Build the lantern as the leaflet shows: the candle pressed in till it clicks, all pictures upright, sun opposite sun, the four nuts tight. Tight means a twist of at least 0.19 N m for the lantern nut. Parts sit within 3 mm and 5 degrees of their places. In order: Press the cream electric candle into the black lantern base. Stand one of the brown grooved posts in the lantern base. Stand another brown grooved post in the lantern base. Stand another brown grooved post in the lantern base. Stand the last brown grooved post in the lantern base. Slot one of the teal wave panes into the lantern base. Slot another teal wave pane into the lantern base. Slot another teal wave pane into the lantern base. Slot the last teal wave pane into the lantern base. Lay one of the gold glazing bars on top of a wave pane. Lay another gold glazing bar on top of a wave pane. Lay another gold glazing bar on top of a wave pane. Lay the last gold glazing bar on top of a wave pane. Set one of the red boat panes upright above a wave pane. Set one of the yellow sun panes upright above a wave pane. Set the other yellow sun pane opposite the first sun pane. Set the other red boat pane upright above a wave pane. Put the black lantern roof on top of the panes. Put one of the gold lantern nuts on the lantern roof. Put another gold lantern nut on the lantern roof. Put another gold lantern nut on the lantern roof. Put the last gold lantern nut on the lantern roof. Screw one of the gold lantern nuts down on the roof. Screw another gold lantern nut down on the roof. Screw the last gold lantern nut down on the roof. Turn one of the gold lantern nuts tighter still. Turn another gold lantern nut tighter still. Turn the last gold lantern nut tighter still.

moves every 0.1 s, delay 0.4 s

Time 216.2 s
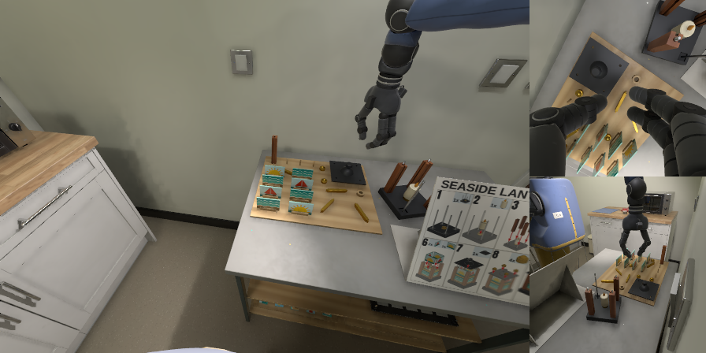C542 R586591403504600503518502402028t500474677i515524678m485524678e639487309

R448502525501548501500e460520533
R447504526501549502500e457520532
R447505525501549502500e455519530
R446506525502549501500e451516528
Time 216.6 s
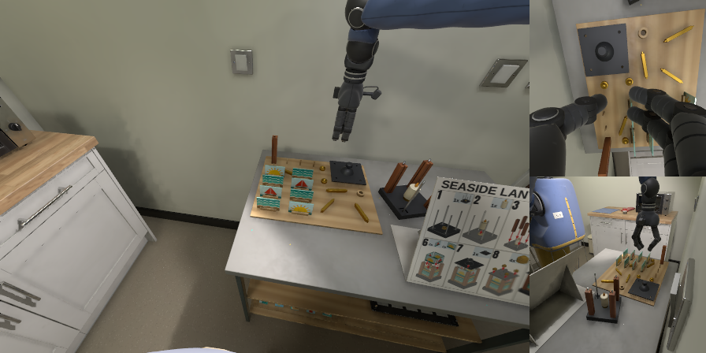C542 R566591413503600502452504412028t500474677i515524678m485524678e625493323

R446508525502550501500e447514526
R445510526501550501500e443516524
R446513526501550501500e440518522
R451515522501544501500e443511516
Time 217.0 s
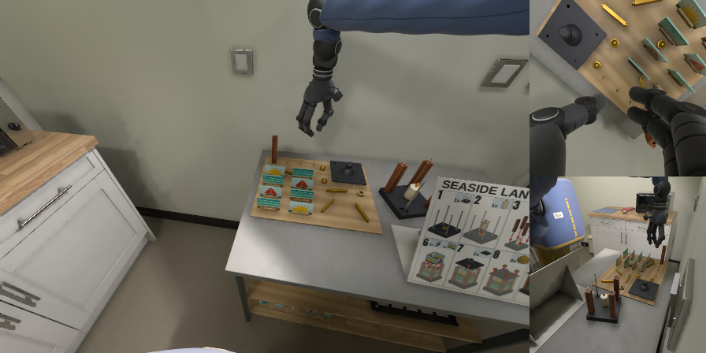C542 R544594424502600501406502465028t500474677i515524678m485524678e605500335

R460515518501536500500e449504509
R474513511501524500500e466503505
R487511505501513500500e483503502
R497506501501505501500
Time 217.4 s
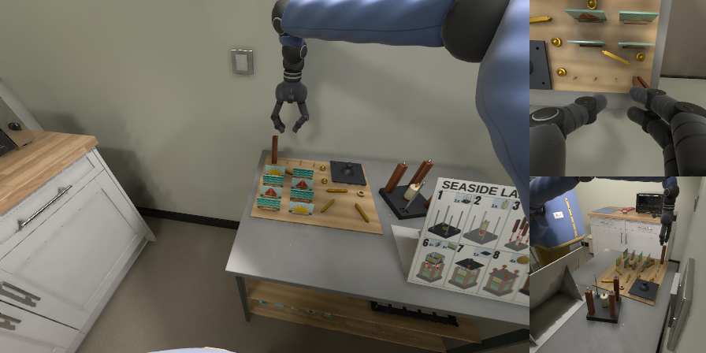C542 R523600435501600500406501534028t500474677i515524678m485524678e582504343

R499501500
hold
hold
hold
